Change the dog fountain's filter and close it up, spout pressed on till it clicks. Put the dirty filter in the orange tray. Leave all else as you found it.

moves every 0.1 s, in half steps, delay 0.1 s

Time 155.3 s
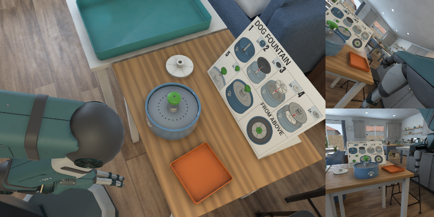C561 R458687289547588504588453497096t515488623i521606624m504606625e470591285

hold
B504500502
B515500509
B530500517
B544501526
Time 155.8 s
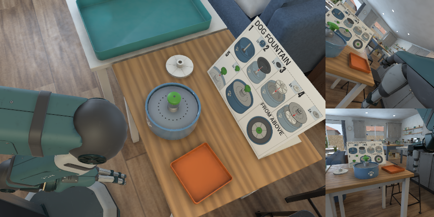C561 R462687294548588505588452499096t515488623i521606624m504606625e475591291

B554502532
B560502535
B562502534
B560502534
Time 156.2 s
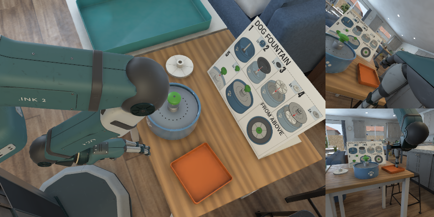C561 R480687317547588509588453508096t515488623i521606624m504606625e492591314

B554502531
B544501525
B531501517
B516500509
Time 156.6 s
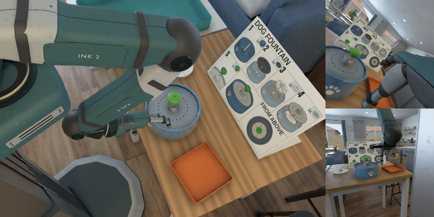C561 R492688336546588513587453515096t515488623i521606624m504606625e505591334

hold
hold
hold
hold
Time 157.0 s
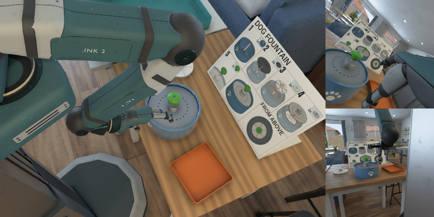C561 R492687336546588513587453515096t515488623i521606624m504606625e505591335

R527504518496496507500t500502501i500498501m500498500
R554504534495490515500t500512501i500488501m500488500
R576500553491486523500t500511501m500488500
R582494567490484528500t500513500i500488500m500488500
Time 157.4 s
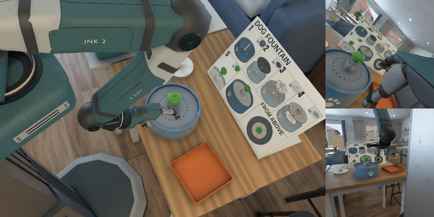C561 R502688343537592512590461522083t515498624i521595626m504596625e506578340

R568486572487482530500t500502500i500501500m500499500
R546480569485482532500t500512501i500493501m500495500
R523480564485482532500t500505500i500496500m500495500
R506482559485482530500i500498500m500495500
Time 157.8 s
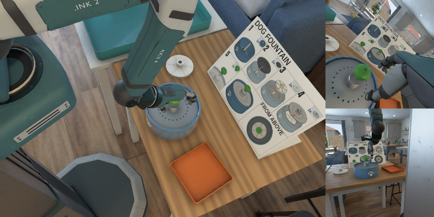C561 R512686357514599506592484536066t515508625i521588626m504590625e502553348

R496486548486484526500i500499499m500497500
R490490535490488518500t500511500i500494500m500496500
R492494519495494511500t501525497i500484499m500491499
Rt500497500i500500499m500499500
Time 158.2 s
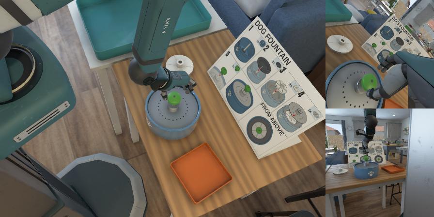C561 R510684364501600500590500544049t515519624i521581626m504584625e497544353

Ri500505500m500503500
hold
Rm500502500
R500498500
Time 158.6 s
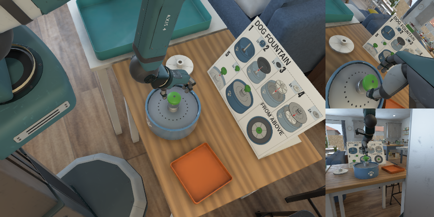C561 R510683364500600500590500544063t515508625i521586626m504586625e497543353

R500486500
R500476500
hold
R500500498
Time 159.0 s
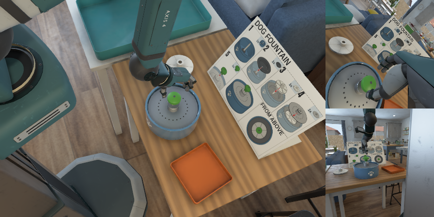C561 R510680364500600500590500544064t515507625i521586626m504586625e496540353

R500514498
R500522500
R500516500
hold
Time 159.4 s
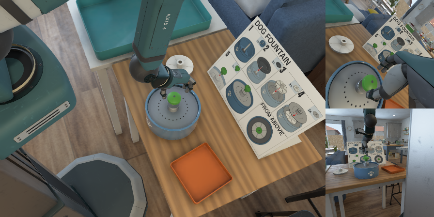C561 R510684364500600500590500544064t515507625i521586626m504586625e497543353

hold
hold
R500514500500500500500t500505500i500496500m500495500
R500530498
R498536498i500496500m500495500
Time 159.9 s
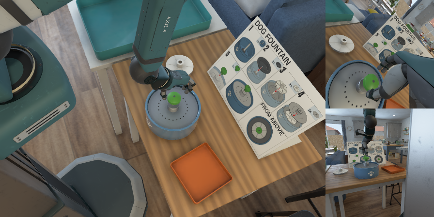C561 R510687364500600500590500544057t515510625i521583626m504583625e498547353

R500532500t500504500i500495500m500495500
R500524500t500504500m500495500
R500514500t500504500i500495500m500495500
R500506500t500504500i500495500m500495500
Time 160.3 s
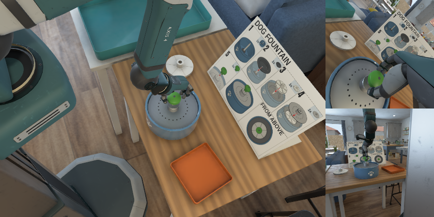C561 R510692364500600500590500544048t515515625i521578626m504577625e499552354

Rt500504500i500494500m500495500
Rt500504500i500494500m500495500
Rt500507499i500495499m500498499
Rt501524495i499486497m500493498
Rt503538488i499476493m500488496
Rt504542485i499473491m500486495
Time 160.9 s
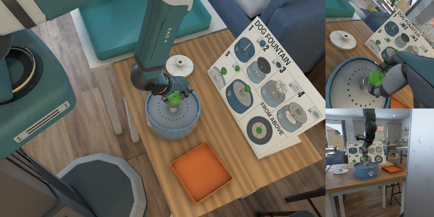C561 R510692364500600500590500544039t515519624i521573626m504573625e499552354

Rt504542484i499471490m501484495
Ri499470490
Rm501484495
R500494500
R500486500
R500478500
R500478498
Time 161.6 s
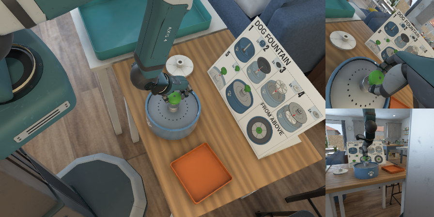C561 R510690364500600500590500544039t515519624i521573626m504573625e498550354

R500478500
R500478500
R500486500
hold
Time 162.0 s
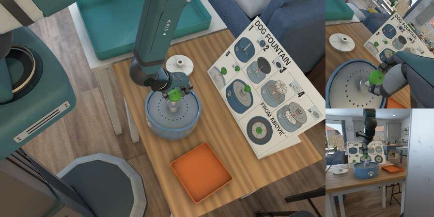C561 R510686364500600500590500544039t515519624i521573626m504573625e497546353

hold
R520486494500504500500t503540485i499472491
R540476484500510500500t503536488i499475492m501486496
R569484472500516500500t502534489i500476493m501487496
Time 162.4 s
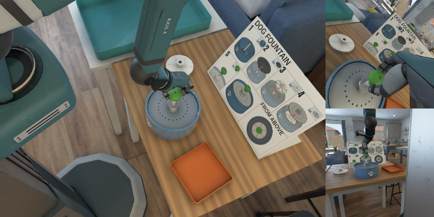C561 R513684363500600500591500542039t515519624i521573625m504573625e498543351

R592502463500518500500t502532490i500477493
R603524459500518500500t502530491i499478494m501488496
R601542458500518500500t502529492i499479495
R592558461500516500500i499480495m500489497
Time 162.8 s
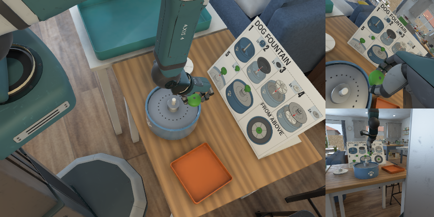C561 R531686356500600500595500531039t515519624i521573626m504573625e502547341

R581574464500512500500t503529492
R566590471500510498500
R550600478500506498500t503528493i499481495
R530598486500504498500
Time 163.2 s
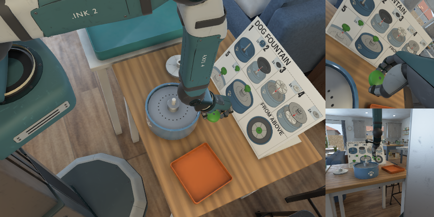C561 R547702349499600500598501522039t515518624i522573626m504573625e507565336

R514586491
R503564495
R500542498
R500520500
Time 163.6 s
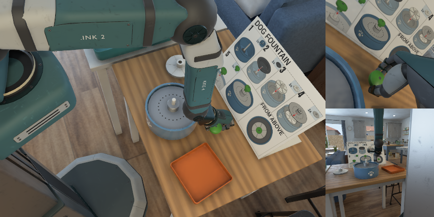C561 R550718348500600500598500520039t515518624i522572626m504573625e507580335

hold
hold
R500502500500500500500t502521496i499486497m500493498
Rt501507499i499495499m500497499
Rt500499500i500501500m500501500
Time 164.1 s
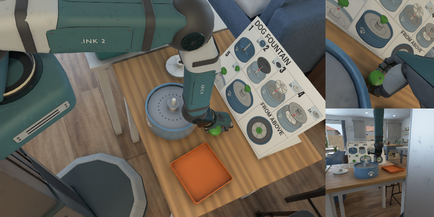C561 R550720348500600500598500521040t515517625i522572626m504573625e507581335

R498500500t500497500i500503500m500503500
R498498500t500496500i500505500m500505500
R500492500t500490500i500512500m500512500
R502472500t500493500i500510500m500509500
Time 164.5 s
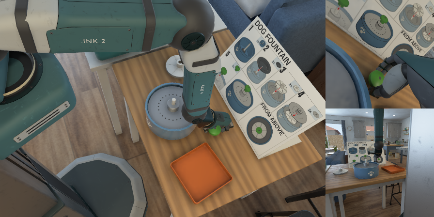C561 R550720348500600500598500521049t515513625i522577626m504577625e507580335

R500452502t500497500i500505500
R491428504500498500500
R480410508
R460408516500494500500i499500500
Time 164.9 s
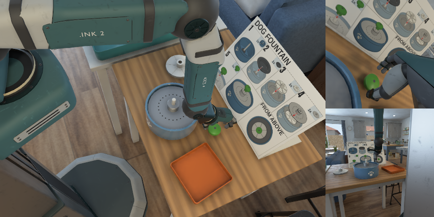C561 R549708348501600500598499521061t515508625i522585626m504585625e507566336

R440418524500490502500t500501500
R424432531500488502500
R413446534500486502500
R406464539500484502500
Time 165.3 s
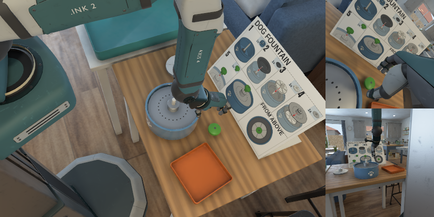C561 R536692353500600500596500528060t515509625i521585626m504585625e503550341

R401480542500482500500
R403502540500482500500
R412522536500482502500
R439536526500488502500
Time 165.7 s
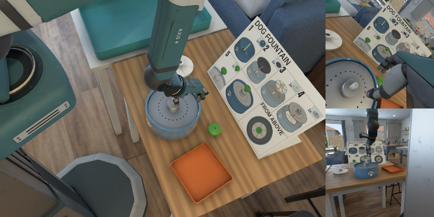C561 R516689361501600500592500540060t515509625i521585626m504585625e500550351

R468538516502494500500
R488526508
R495510503500498500500
hold
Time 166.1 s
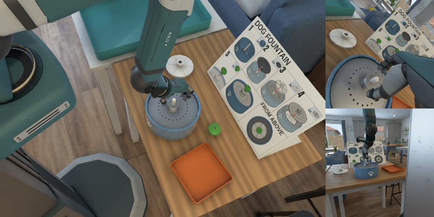C561 R510695364500600500590500544060t515509625i521585626m504585625e500556354

hold
R500514502t500504500i500497500m500495500
R500528500
R502534500t500504500i500496500m500495500
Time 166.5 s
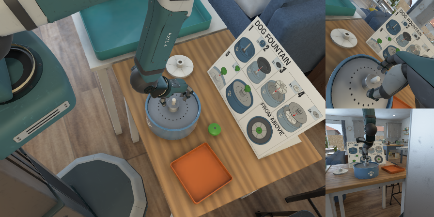C561 R510697364500600500590500544057t515511625i521583626m504582625e500559355

R500532500t500504500i500496500m500495500
R500524500t500504500i500495500m500495500
R500514500t500504500i500494500m500495500
R500508500t500504500i500494500m500495500
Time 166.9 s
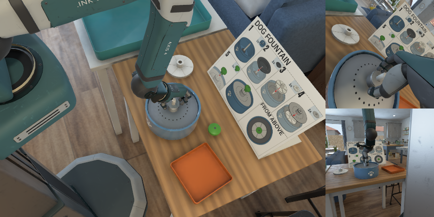C561 R510703364500600500590500544046t515516625i521578626m504576625e501564355

Rt500504500i500494500m500495500
R500500500t500504500i500493500m500499500
Rt500501499i500498499m500499499
Rt501510498i500493498m501496499
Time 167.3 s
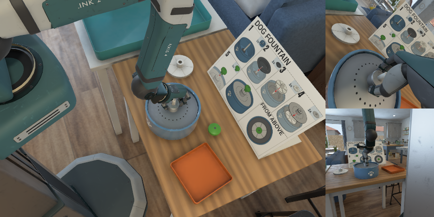C561 R510704364500600500590500544039t515518624i521572626m504573625e501564355

Rt501519496i500489497m501494498
Rt501518497
R500496500i500489498m500494499
R500484500
R500468500
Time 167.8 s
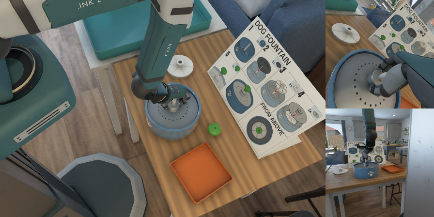C561 R510703364500600500590500544037t515520624i522571625m504572625e501563355

R500448500
R500432500t502518496i499488497m500493498
R500420500t502520495i499487496m500492497
R497418503t502523494i499485496
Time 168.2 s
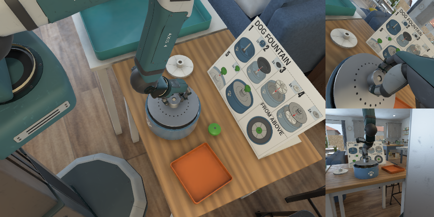C561 R510692364500600500590500544037t515520624i522571625m504572626e498550354

R488428518500494502500t502524494
R473442537500486500500
R456464562500478500500m501492498
R445486582500472500500
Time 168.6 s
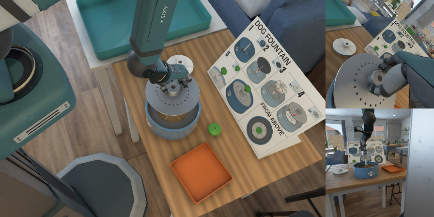C561 R506678369500600500586500550036t515520624i522571625m504571625e491537358

R440506589500470502500
R437520591500468500500
R436534588500470500500
R439544585502472500500
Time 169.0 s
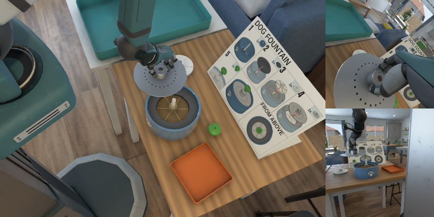C561 R495680387500600499573500568036t515520624i522571625m504571625e482540373

R442554579500474500500
R447564574500476500500
R456578562502482500500
R465592548502486500500
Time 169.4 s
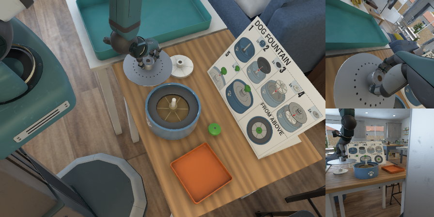C561 R484692403500600499560500580036t515520624i522571625m504571625e474553385

R478598528
R490596510
R498580502500500500500
R500556500t503524494
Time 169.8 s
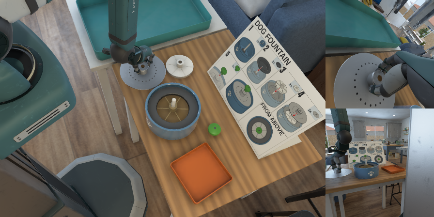C561 R480712407500600500556500583036t515520624i522571625m504571625e472573388

R500528500
hold
hold
hold
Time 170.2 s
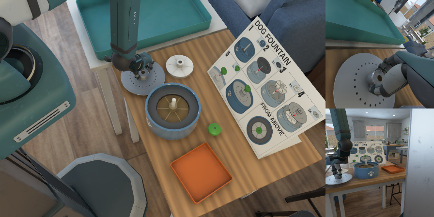C561 R480717407500600500556500583036t516520624i522571625m504571625e472577388

hold
R500510500
R500522500
R498522498
R500512500
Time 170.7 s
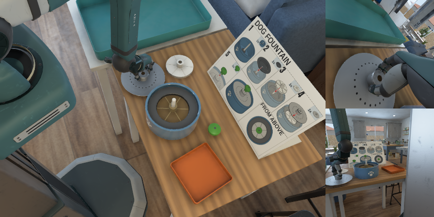C561 R480720408500600500556500583036t516520624i522571625m504571625e472580388

R500504500
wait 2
R500502500500500500500t502512498i499492499m500496499
Rt499500500i500500501m500499500
Rt500498500i500502500m500502500
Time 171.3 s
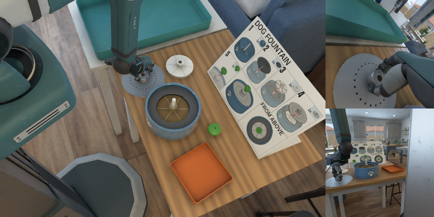C561 R480721407500600500556500583039t515518625i522572626m504572626e472581388

R500500500t500496500i500504500m500504500
R500498500t500492500i500509499m500510500
R500490500i500509500
R500472498t500497500i499505500m500505500
R504452493500502500500
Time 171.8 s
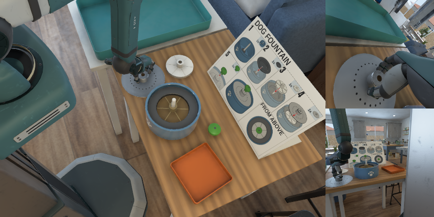C561 R480720407500600500556500583055t515511625i522581626m504581626e472578388

R515434479500508500500t500501500
R529422461500512500500
R541428441500518500500
R551440427500524500500
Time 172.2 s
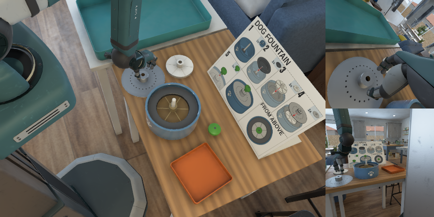C561 R484706402500600500561500579055t515512625i521581626m504582626e477564384

R557454418500528500500
R562464413498528500500
R562476411498530500500
R565486410500532500500
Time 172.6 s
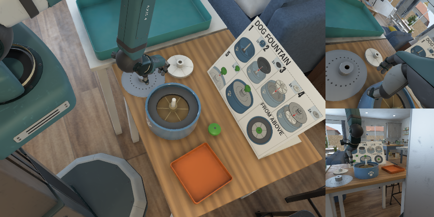C561 R496696385500600500575500566054t515512625i521581626m504582626e489556371

R565496410500532500500
R560504413498530500500
R545516432498522500500
R530522457498514500500
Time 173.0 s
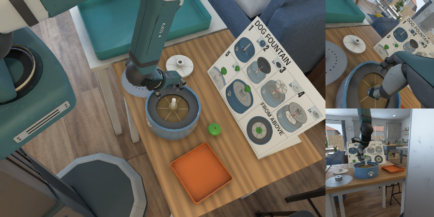C561 R507696368500600500588500548054t515512625i521581626m504582626e499557357

R515516479
hold
hold
hold
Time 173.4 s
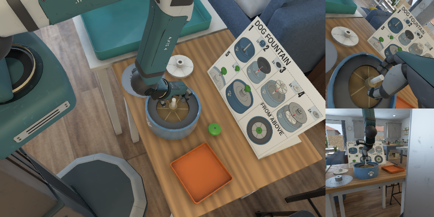C561 R510699364500600500590500544054t515512625i521581626m504582626e500559355

hold
hold
R500514500t500505500i500495500m500495500
R502530500
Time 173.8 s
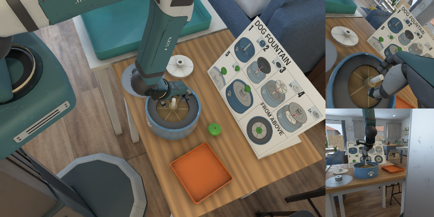C561 R510700364500600500590500544052t515513625i521580626m504581626e500560355

R500536500t500505500i500495500m500494500
R500532500t500504500i500494500m500494500
R500524500t500504500i500494500m500494500
R500516500t500504500i500494500m500494500
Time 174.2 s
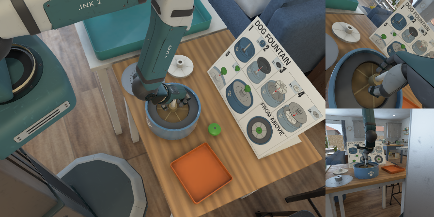C561 R510706364500600500590500544039t516519625i521572626m504573626e501567355

Rt500504500i500494500m500494500
Rt500505500i500494500m500494500
Rt500505500i500494500m500494500
Rt499505500i500494500m500494500
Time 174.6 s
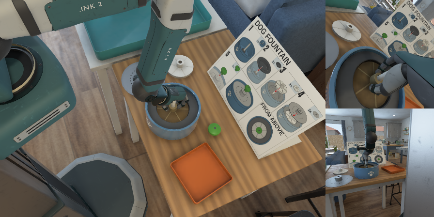C561 R510707364500600500590500544026t516524625i521565626m504565626e501568355

Rt499505500m500494500
Rt500507498i500495498m500498498
Rt501514496i500491496m500496497
Rt502519494i499488495m500494496
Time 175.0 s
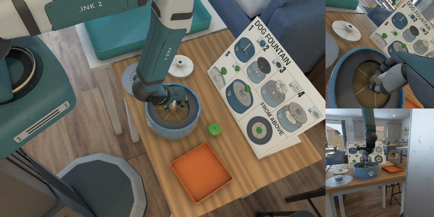C561 R510707364500600500590500544023t515526624i521563625m504564625e501568355

Ri499488496
R500498500t501512497i499492498m501496499
R500486500
R500468500
